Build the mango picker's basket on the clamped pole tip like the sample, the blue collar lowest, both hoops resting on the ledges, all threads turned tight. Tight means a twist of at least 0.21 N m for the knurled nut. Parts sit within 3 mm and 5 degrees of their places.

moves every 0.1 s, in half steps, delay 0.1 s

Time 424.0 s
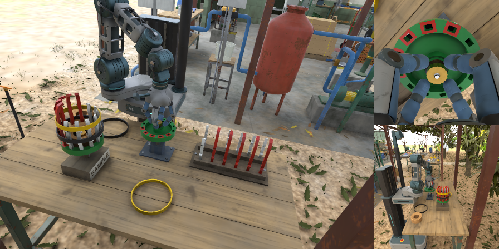C534 R484637456500600500510500599038t500471658i528500657m500528658r472500657e434535493

R500500500500394500500
R500500500500434500500
R500500500500476500500
hold
hold
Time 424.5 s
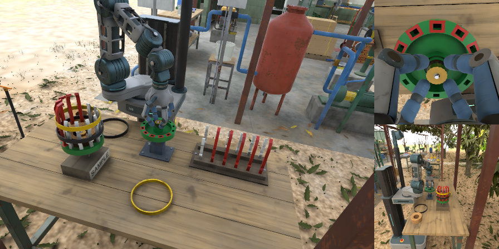C534 R485637456500600500451500587038t500471658i528500657m500528658r472500657e435535493

R500498500498504500500t500505500i495500500m500494500r505500500
hold
R500500502500504500500t500505500i495500500m500494500r505500500
R500502500502512500500t500505500i495500500m500498500r505500500
R500500500500550500500t500501500i499500500m500497499r501500500
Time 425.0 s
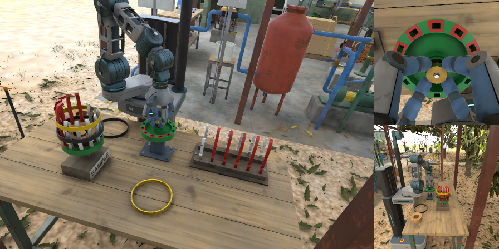C534 R485637457500600500454500589028t500477658i524500658m500524658r476500658e434535493

R500500500500590500500t500503498i494500497m500492496r506500497
R500502500500610500500t500506496i490500495m500487494r510500495
R500500500500614500500t500508496i488500494m500486494r512500494e502504506
R500498500500614500500
R500498500500614500500
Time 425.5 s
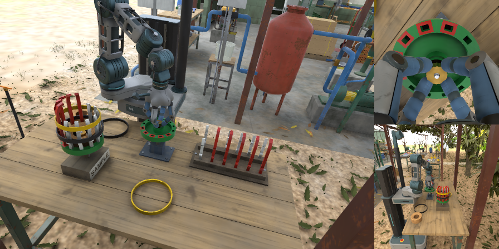C534 R484637457500600500537500593025t500478657i522500657m500522657r477500657e434535494

R500500498500614500500
R500498498500614500500
R500498500500614500500
R500498498500614500500
R500498498500614500500
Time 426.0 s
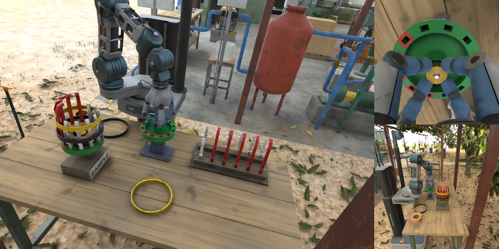C534 R485637457500600500599500513025t500478657i522500657m500522658r478500657e435536494

R500498498500614500500
R500498498500614500500e500504508
R500498500500614500500
R500498500500614500500
R500498498500614500500
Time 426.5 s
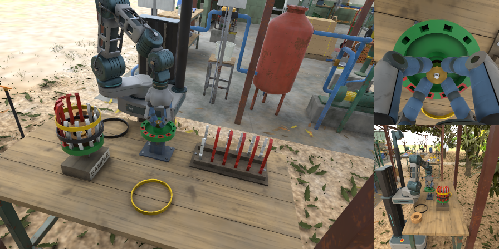C534 R485637457500600500560500420025t500478657i522500657m500522658r478500657e435536495

R498498498500614500500
R498498500500614500500
R500498500500614500500
R500498498500614500500
R498498498500614500500e501506510
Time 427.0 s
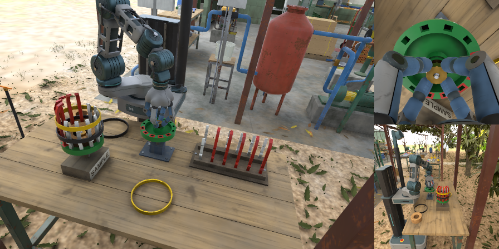C534 R485637457500600500461500408025t500478657i522500657m500522658r478500657e435537495

R498498500500614500500
R500498500498614500500
R500498500500614500500
R498498500500614498500
R500500500500462500500
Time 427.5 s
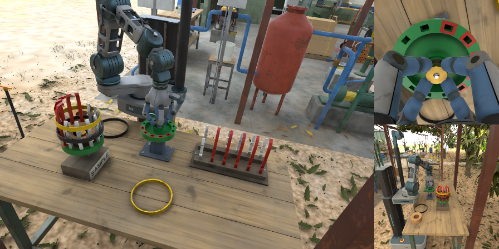C534 R485637457500600500401500488026t500477657i522500657m500522658r477500657e436538497

hold
hold
hold
hold
R500500502500514500500t500509496i487500494m500485492r514500494
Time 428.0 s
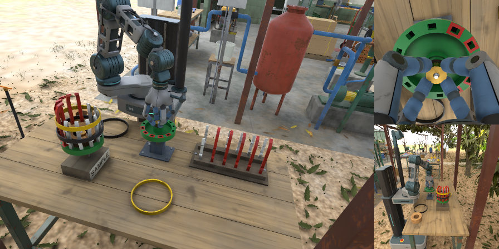C534 R485637456500600500408500462025t500478657i522500656m500522658r478500657e436538497

R500500502500526500500t500515493i478500488m500476486r522500488
R500500502500532500500t500518491i473500485m500471483r527500485
R500500502500534500500i473500484
R500498502500536500500
R500498502500534500500
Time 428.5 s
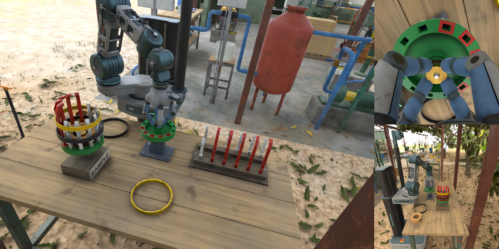C534 R485637457500600500401500485024t500478656i521500656m500521657r478500656e436538497

R500498502500528500500m500471483
R500498502500520500500
R500498502500516500500
R500498502500516500500
R500498502500518500500
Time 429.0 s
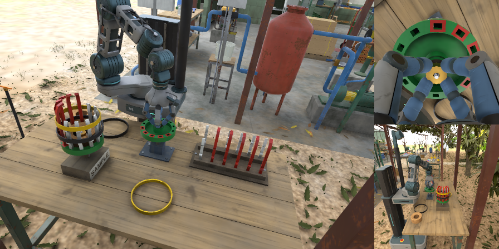C534 R485637457500600500400500502024t500478656i521500656m500521657r478500656e436538497

R500498502500518500500
R500498502500516500500
R500498502500516500500
R500498502500518500500
R500498502500518500500
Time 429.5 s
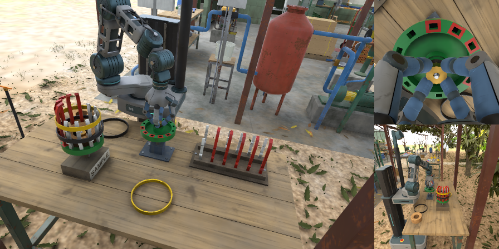C534 R485637457500600500401500512024t500478657i522500656m500521657r478500656e436538497

R500498502500518500500
R500498502500518500500
R500498502500518500500
R500498502500518500500
R500498502500518500500
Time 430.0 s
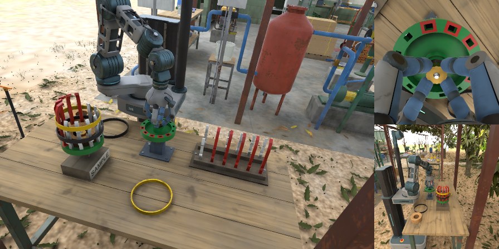C534 R485637457500600500403500522024t500478657i522500657m500521657r478500656e436538497

R500498502500518500500
R500498502500518498500
R500498502500518498500
R500498502500520500500
R500500500500496500500
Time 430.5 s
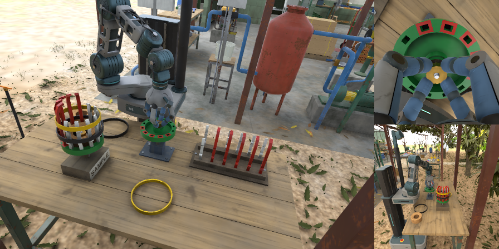C534 R485637457500600500405500532024t500478657i522500657m500522657r478500656e436538498

hold
hold
hold
R500500502500506500500
Rt500510495i484500492m500483491r515500492
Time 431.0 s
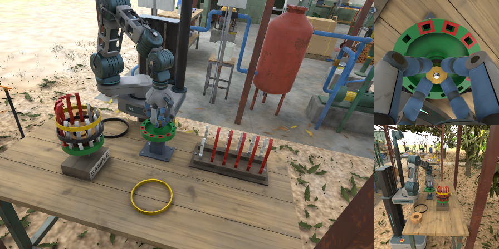C534 R485637457500600500404500527024t500478656i522500656m500521657r478500656e436538497

R500498500500506500500t500501499i498500499m500498499r501500499
R500498500500506500500t500498500i502500500m500502500r498500500
R500498502500506500500t500496500i504500500m500504500r496500500
R500490502500506500500t500491500i509500500m500510500r491500500
R500474500t500478500i523500500m500524499r478500500
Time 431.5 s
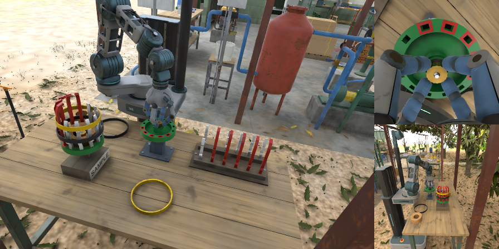C534 R485637457500600500405500530032t500474657i526500657m500525658r475500657e436538498

R500454500t500471501i532500500m500531500r469500501
R500438500500498500500t500465500i536500500m500535499r464500500
R500434500t500466500i537500500m500536500r462500500
R500446500502496500500t500475500m500526500
R500464498
